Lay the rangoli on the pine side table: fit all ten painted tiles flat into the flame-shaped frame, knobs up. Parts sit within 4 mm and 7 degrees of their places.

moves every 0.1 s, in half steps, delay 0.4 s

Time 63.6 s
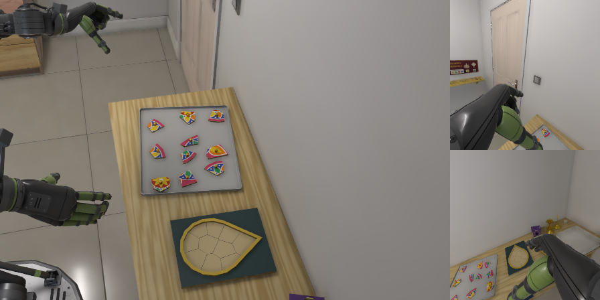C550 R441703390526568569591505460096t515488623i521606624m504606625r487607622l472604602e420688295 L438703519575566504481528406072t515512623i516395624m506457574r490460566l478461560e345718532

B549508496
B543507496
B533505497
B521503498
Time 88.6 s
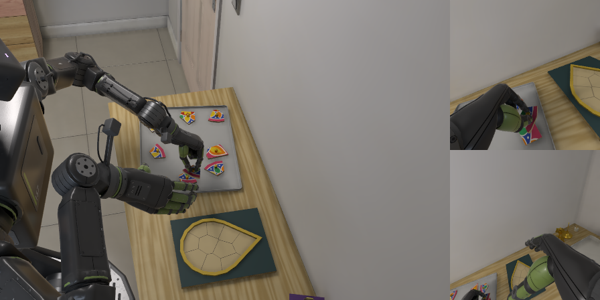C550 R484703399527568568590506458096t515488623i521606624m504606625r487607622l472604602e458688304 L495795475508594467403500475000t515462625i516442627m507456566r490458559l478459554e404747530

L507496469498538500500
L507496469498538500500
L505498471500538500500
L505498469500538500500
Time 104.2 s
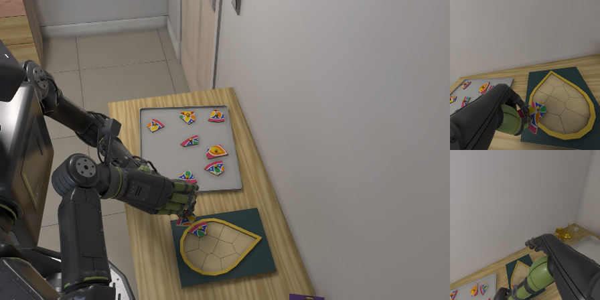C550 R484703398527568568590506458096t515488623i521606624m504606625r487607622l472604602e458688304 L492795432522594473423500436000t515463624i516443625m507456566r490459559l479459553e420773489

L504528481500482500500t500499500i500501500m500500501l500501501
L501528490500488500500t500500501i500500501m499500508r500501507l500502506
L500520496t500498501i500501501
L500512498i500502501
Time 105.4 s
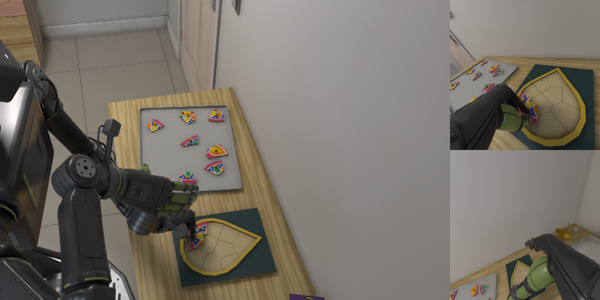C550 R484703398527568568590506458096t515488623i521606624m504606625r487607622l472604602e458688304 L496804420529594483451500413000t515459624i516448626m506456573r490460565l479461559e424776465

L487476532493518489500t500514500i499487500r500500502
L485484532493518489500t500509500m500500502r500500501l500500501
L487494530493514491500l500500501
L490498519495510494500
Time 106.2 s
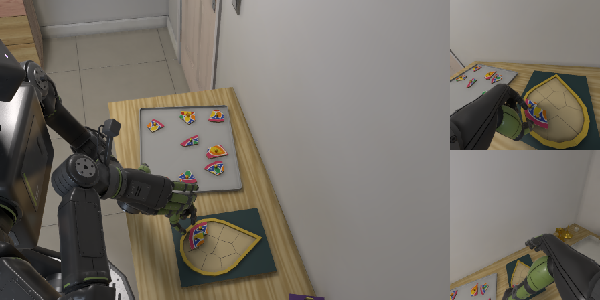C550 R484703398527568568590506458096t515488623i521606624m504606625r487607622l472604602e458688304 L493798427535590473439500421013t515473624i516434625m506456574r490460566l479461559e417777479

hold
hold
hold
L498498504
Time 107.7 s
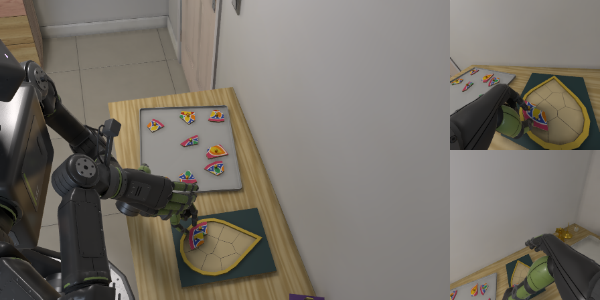C550 R484703398527568568590506458096t515488623i521606624m504606625r487607622l472604602e458688304 L495800426539589476437507423008t515470624i516436625m506456573r490460565l479461559e417777480

L498506500t500498501i500502501
Lt500496500i500505500
Lt500495500i500505500
Lt500495500i501505500
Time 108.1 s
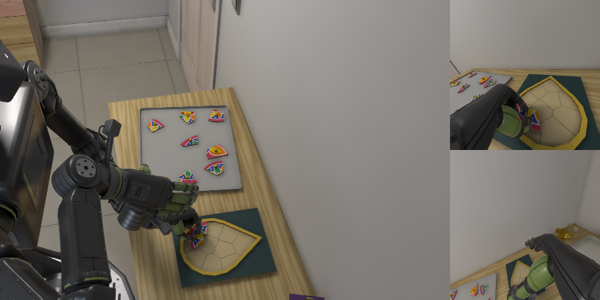C550 R484703398527568568590506458096t515488623i521606624m504606625r487607622l472604602e458688304 L498805423544588481437514423004t515467624i516439625m506456573r490460565l479461559e419777477

Lt500498499i500502499
Lt500495498i501506498m500500498r500500498l501500498
Lt500494497i501507497m500500497r500500497
L498496502t500495499i501505499l501500497
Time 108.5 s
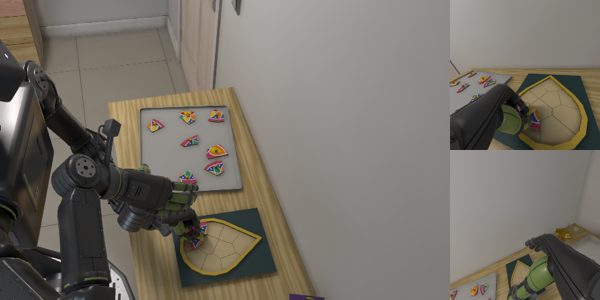C550 R484703398527568568590506458096t515488623i521606624m504606625r487607622l472604602e458688304 L498806423544588481437515423000t515464625i516442626m506456574r490460566l478461560e419777477

L498494500m500500497r500500497l500500497
L498490500m500500497
L498488500m500500497r500499498l500499498
L500486502
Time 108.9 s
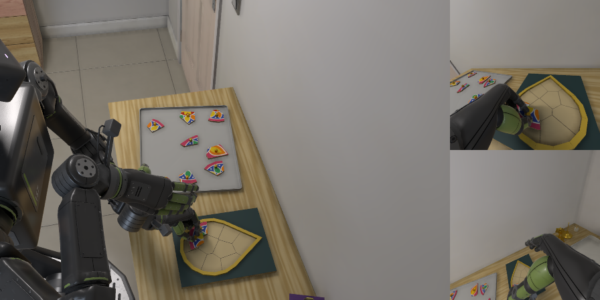C550 R484703398527568568590506458096t515488623i521606624m504606625r487607622l472604602e458688304 L498806423544588481437515423000t515464624i516443625m506456572r490460564l479461558e419777477

hold
hold
hold
L496498500496504502500
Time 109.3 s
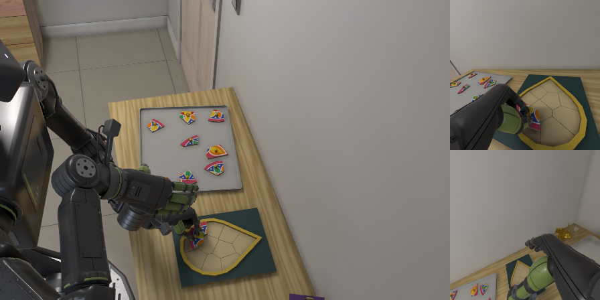C550 R484703398527568568590506458096t515488623i521606624m504606625r487607622l472604602e458688304 L498805423544588481437515423000t515464625i516443626m506456569r490460562l479461556e419777477

L494498499494510505500
L493500495491516509500
L491500493487520513500
L491498495489518511500
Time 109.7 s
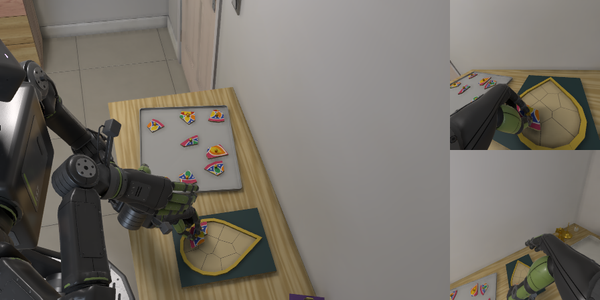C550 R484703398527568568590506458096t515488623i521606624m504606625r487607622l472604602e458688304 L498804423544588480437514424000t515464625i516443626m506456568r491459561l479460555e419777476

L493496495493514507500
L496498496496508504500
Lt501495498
hold
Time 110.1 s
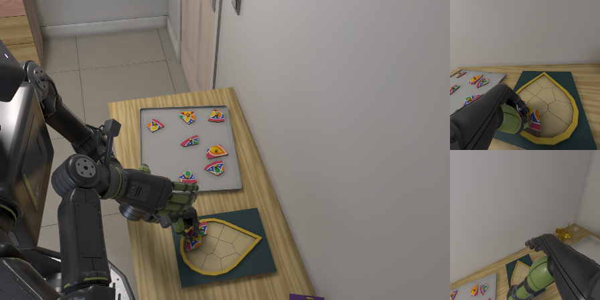C550 R484703398527568568590506458096t515488623i521606624m504606625r487607622l472604602e458688304 L497804421534589469428504431000t515464625i516443626m506456568r491459561l479460555e418776480

hold
hold
hold
hold
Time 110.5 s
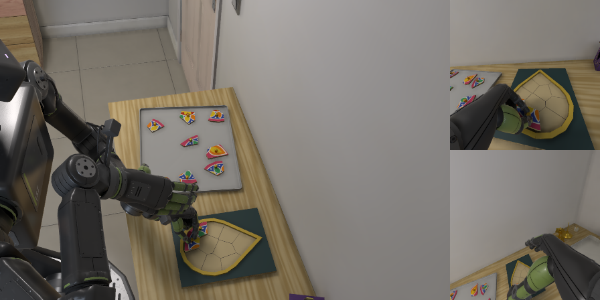C550 R484703398527568568590506458096t515488623i521606624m504606625r487607622l472604602e458688304 L496804420530589466424500435000t515464625i516443626m506456568r491459561l479460555e418776482

L498498502500500496500
L498500502501498494500
L496506502
L498508502500500498500e501498506
L498506502
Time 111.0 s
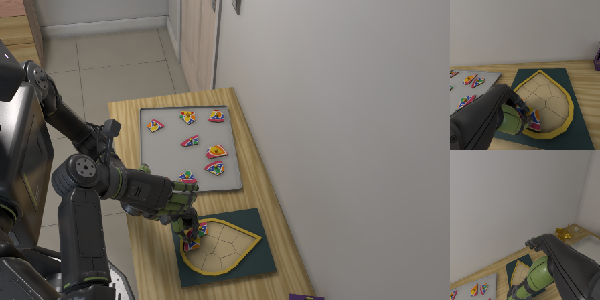C550 R484703398527568568590506458096t515488623i521606624m504606625r487607622l472604602e458688304 L496804420530589466424501435000t515464624i516443626m506456568r491459561l479460555e418776482

L498504502
L496506504
L494504505
L494502505
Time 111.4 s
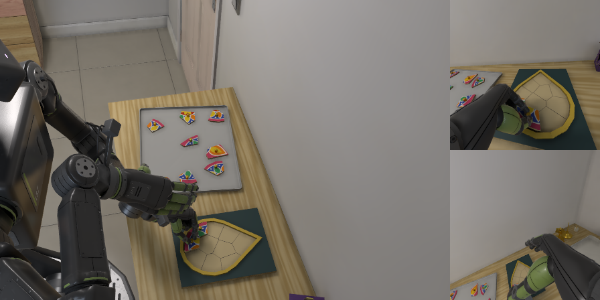C550 R484703398527568568590506458096t515488623i521606624m504606625r487607622l472604602e458688304 L496806421533588466425503434000t515464624i516443626m506456568r491459561l479460555e418776483

L494500505
hold
hold
L498498502
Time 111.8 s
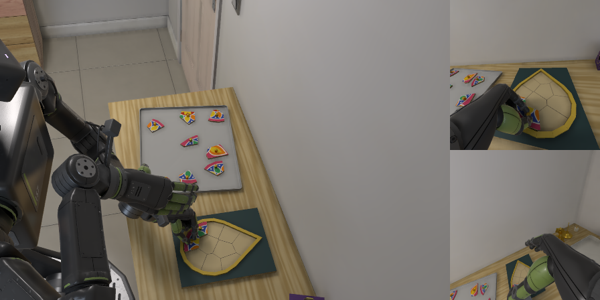C550 R484703398527568568590506458096t515488623i521606624m504606625r487607622l472604602e458688304 L496807421533588466425503434000t515464624i516443626m506456568r491459561l479460555e417776484

hold
Lt501497499i500503499
Lt500499500i500501500
Lt500501500i500499500
Lt500503500i500497500
Lt500503500i500497500
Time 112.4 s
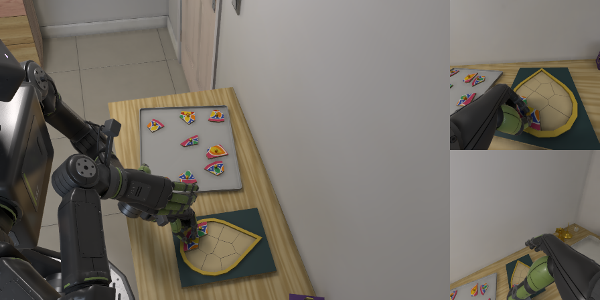C550 R484703398527568568590506458096t515488623i521606624m504606625r487607622l472604602e458688304 L495807422533588466425503434000t515464624i516443626m506456568r491459561l479460555e416776484

hold
Lt500501500i500497500m500500501r500500501l500500501
hold
L498496500t500504500i499494500m500500502
L498490500t500507500i499494500m500500502r500500502l500500502
L498480500t500506500m500501503l500501503
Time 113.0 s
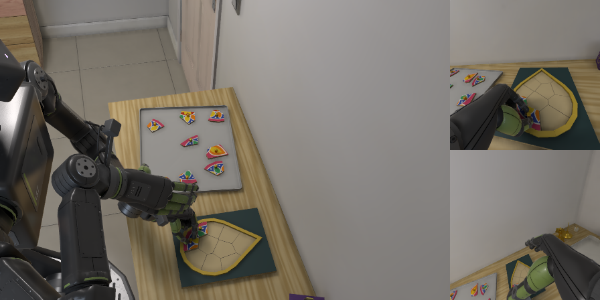C550 R484703398527568568590506458096t515488623i521606624m504606625r487607622l472604602e458688304 L495807422533588466425503434004t515467624i516440626m506456568r491459561l479460555e416776484

L498468502500502500500m500500503
L498458504500506500500r499500502
L497458510500512500500m500500502l500500501
L497462512500516500500e512484535
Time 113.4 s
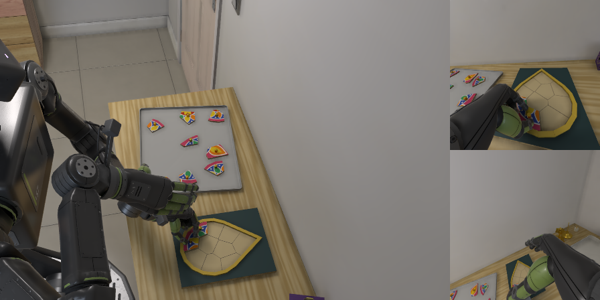C550 R484703398527568568590506458096t515488623i521606624m504606625r487607622l472604602e458688304 L495806422533588466424503434011t515471624i515434626m506456571r491459563l479460557e417776484

L496474521500520500500r500500501
L495486525500522500500
L491494531500522500500
L492496535500522500500
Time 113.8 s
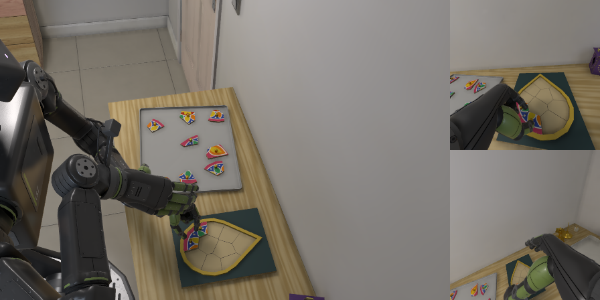C550 R484703398527568568590506458096t515488623i521606624m504606625r487607622l472604602e458688304 L495798423530588464421503439014t515473624i515433626m506457574r490459565l478461559e418775486

L492500539500522502500
L490500541500524502500
L490498543500524500500
L489496545500522500500
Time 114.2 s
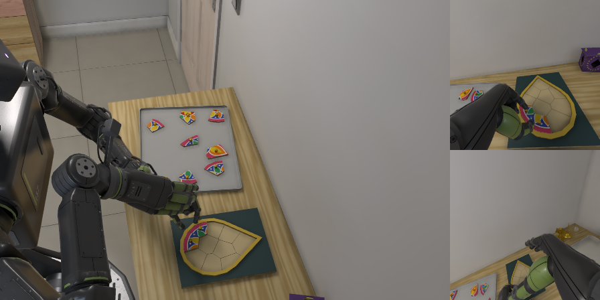C550 R484703398527568568590506458096t515488623i521606624m504606625r487607622l472604602e458688304 L494796428524588460412503453014t515474624i515433626m506457574r490459565l478461559e418771497

L487498550500522500500
L488498554500522500500e483444564
L486496556500522502500
L486496558500522502500
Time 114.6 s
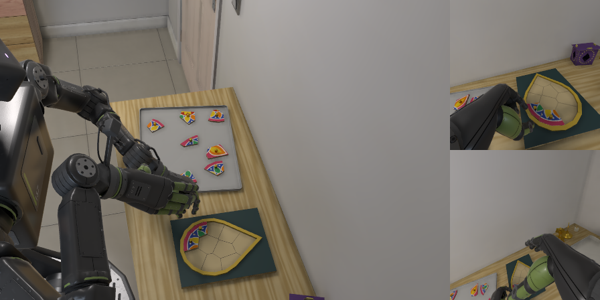C550 R484703399527568568590506458096t515488623i521606624m504606625r487607622l472604602e458688304 L492796437516589457405502469014t515474624i515433626m506457574r490459565l478461559e414764510

L484500560500524500500
L485500564500524500500
L483498568500522502500
L481496568500522502500
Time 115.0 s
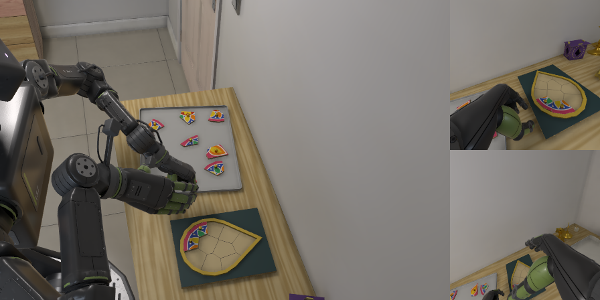C550 R484703399527568568590506458096t515488623i521606624m504606625r487607622l472604602e458688304 L489796449508589455401502485014t515474624i515433626m506457574r490459566l478461559e410752524

L481496572500524500500
L480498575500522500500
L480498577502520500500
L480498575502522502500
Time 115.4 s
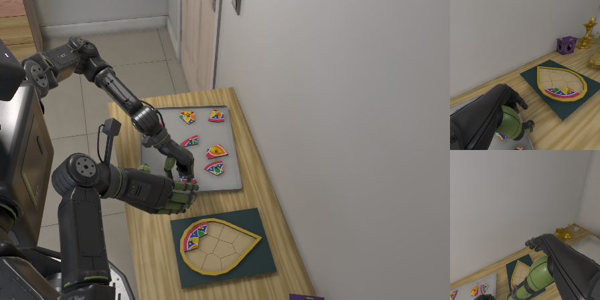C550 R484703399527568568590506458096t515488623i521606624m504606625r487607622l472604602e458688304 L485796463500589455400501503014t515474624i515433626m506457574r490459566l478461559e405738534

L480498578500522502500
L478496583500524500500
L475496587500524500500
L475496587500524500500
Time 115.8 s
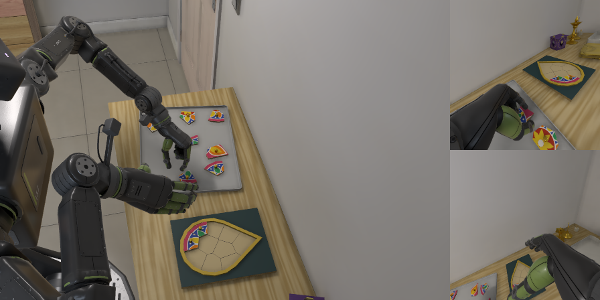C550 R484703399527568568590506458096t515488623i521606624m504606625r487607622l472604602e458688304 L481796480493590456402501518014t515474624i515433626m506457574r490459566l478461559e401724540

L474498593500524500500
L474502595500524500500
L474506599500524500500
L472510599502524500500
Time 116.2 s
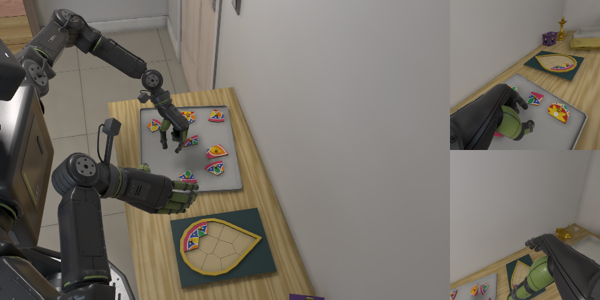C550 R484703399527568568590506458096t515488623i521606624m504606625r487607622l472604602e458688304 L476796499485589458406500534014t515474624i515433626m506457574r490459566l478461559e397719542

L474512593502522500500
L477514585502520502500
L481514570502518502500
L486512554502514500500
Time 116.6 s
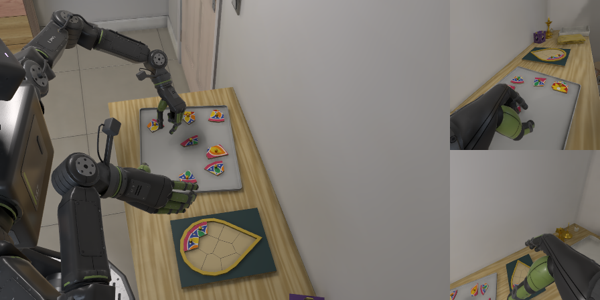C550 R484703399527568568590506458096t515488623i521606624m504606625r487607622l472604602e458688304 L471797521478589461414501550014t515474624i515433626m506457574r490459566l478461559e396721542

L489508533500508500500
L492504517500504502500
L495502507
hold
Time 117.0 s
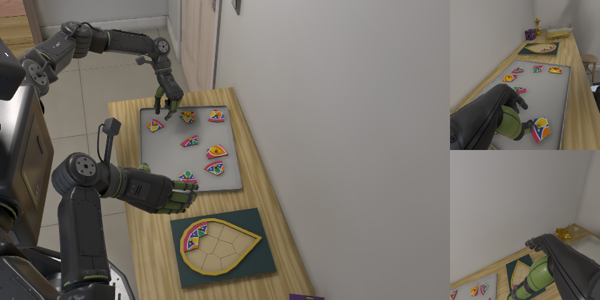C550 R484703399527568568590506458096t515488623i521606624m504606625r487607622l472604602e458688304 L467801539473590465422501562014t515474624i515433626m506457574r490459566l478461559e403727539

hold
hold
hold
hold
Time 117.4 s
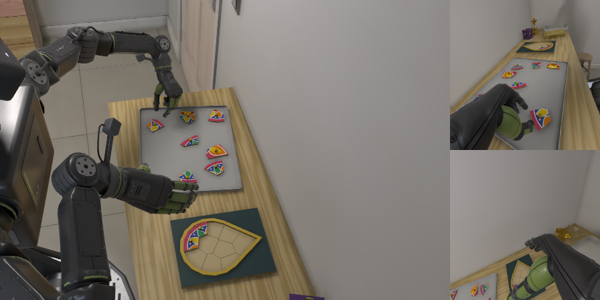C550 R484703399527568568590506458096t515488623i521606624m504606625r487607622l472604602e458688304 L465802543472590466423500564014t515474624i515433626m506457574r490459566l478461559e408730537

L500496496
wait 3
L489506489t500499500i500503499
L480516480t500494499i500507498m500500499r500500499l501500499
L477524476t500496500i500504500m500499500r500500501l501500500
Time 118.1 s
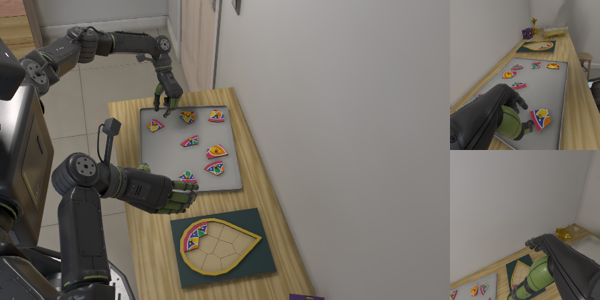C550 R484703399527568568590506458096t515488623i521606624m504606625r487607622l472604602e458688304 L466802542471590466423500564014t515474624i515433626m506457574r490459566l478461559e408730537

L479526476t500497499i500503499r500501500
L486522481t500498501i500501501m500500501r500500501
L491516489t500497500i500504500
L495508494i500502501
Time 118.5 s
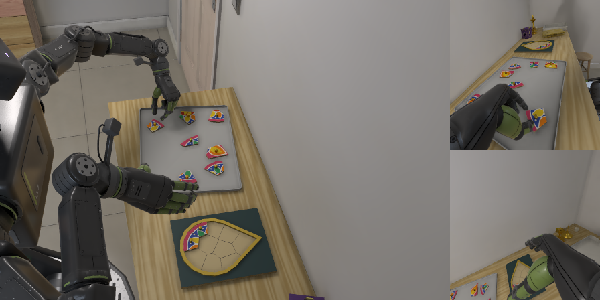C550 R484703399527568568590506458096t515488623i521606624m504606625r487607622l472604602e458688304 L463805540471590466423500564009t515471624i515437625m506457574r490459565l479461559e405730538

Lt500495500i501505500
Li501505500
Lt500496500i501506500
Lt500499500i500502500
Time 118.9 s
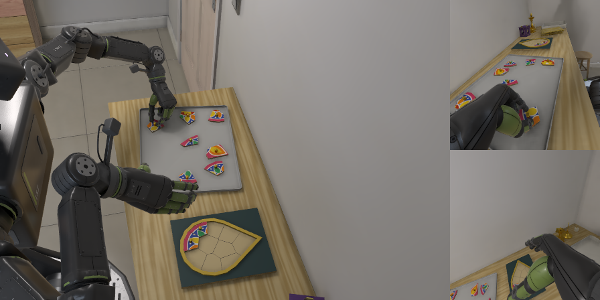C550 R484703399527568568590506458096t515488623i521606624m504606625r487607622l472604602e458688304 L460810537471590466423500564005t515468624i515439625m506457574r490460566l479461559e402731538

Lt500495498i500505498m500500499r500500499l500500499
L498496498t501493498i501507497m500500497r500500497l500500497
L500494498
L500492498t500492498i501508498m500500497r500500497
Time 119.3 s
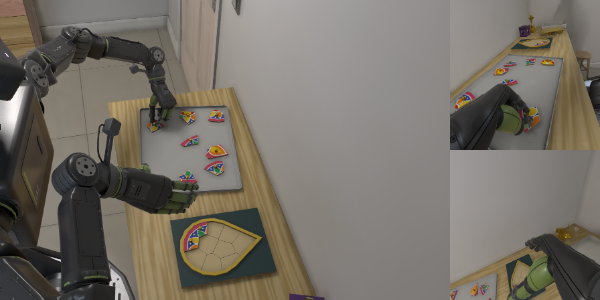C550 R484703399527568568590506458096t515488623i521606624m504606625r487607622l472604602e458688304 L460810537471590466423500564000t515465625i516443626m506457575r490460566l479461559e402731538

L498490498i501507498m500500497r500500497l501499498
L498484498m500500497l501499498
L498478498t501492498m500500497r500500497l501499498
L500474498t501494498i501505498m500500497l500500498
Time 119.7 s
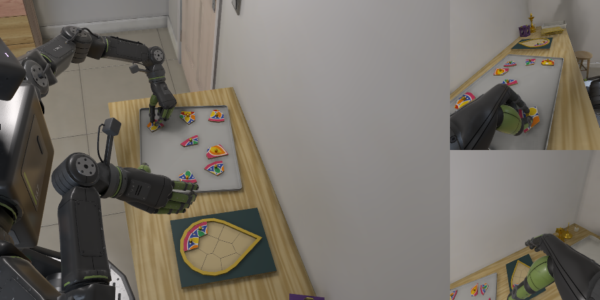C550 R484703399527568568590506458096t515488623i521606624m504606625r487607622l472604602e458688304 L460809537471590466423500564000t515464624i516444625m506457572r490460563l479461557e402731538

L500474498t502495499i501504499r500499498
Lr500499500
L498492498t501495499l500500501
Lm500500501
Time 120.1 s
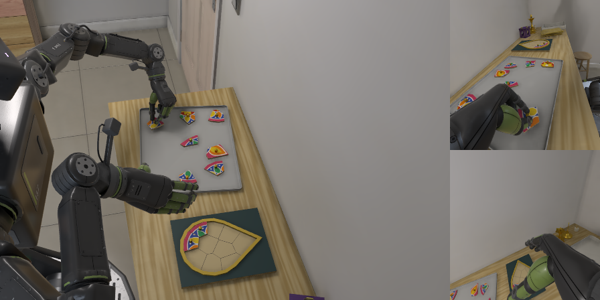C550 R484703399527568568590506458096t515488623i521606624m504606625r487607622l472604602e458688304 L460806537471590466423500564000t515464624i516444626m507456568r490460560l479460554e401729539

hold
hold
L501492492
L506486483500498500500
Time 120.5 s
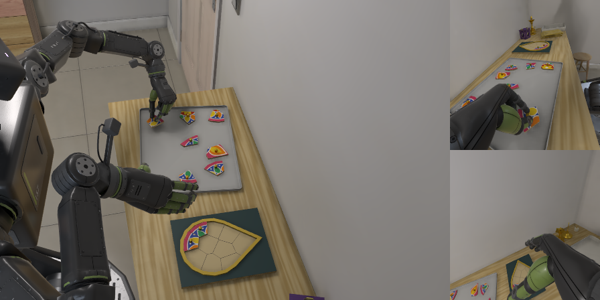C550 R484703399527568568590506458096t515488623i521606624m504606625r487607622l472604602e458688304 L460804536471590466423500564000t515464625i516443626m507456567r490459560l479460554e400727540

L515478470502494500500
L523472453502490498500
L531468434500488498500
L540470419500486500500
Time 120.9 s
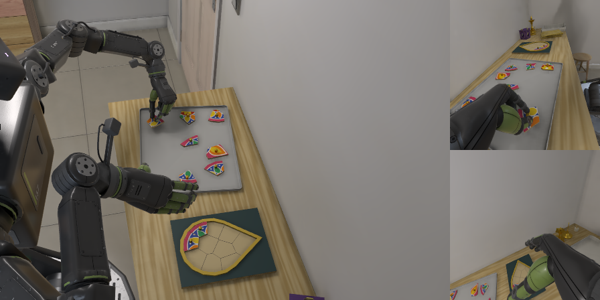C550 R484703399527568568590506458096t515488623i521606624m504606625r487607622l472604602e458688304 L461803536471589466423500564000t515464625i516443626m507456568r490459560l478460554e399727540

L545476409500486500500
L547482407500486500500
L547490407500486500500
L547494407500486498500e523516494
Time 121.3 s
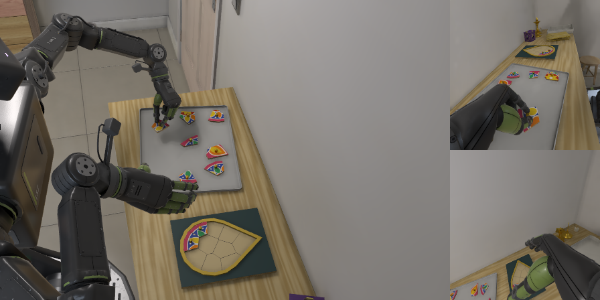C550 R484703399527568568590506458096t515488623i521606624m504606625r487607622l472604602e458688304 L467797524474590464419500558000t515464625i516443626m507456568r490459560l478460554e397723541

L547496407500486498500e531520491
L547496407500486500500e537522488
L546498405500486500500e541524486
L547498407500486498500
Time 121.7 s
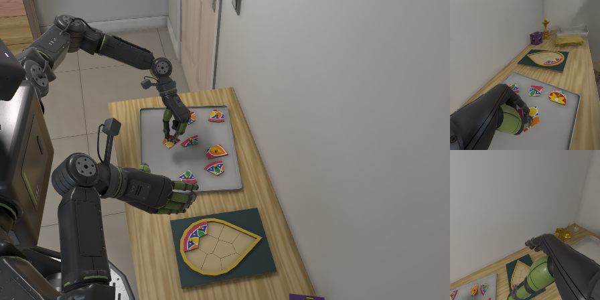C550 R484703399527568568590506458096t515488623i521606624m504606625r487607622l472604602e458688304 L476795507477590462414499550000t515464625i516443626m507456568r490459560l478460554e398723541

L545496407500486498500
L545496407498486500500
L547498407498486500500
L547498407500486500500
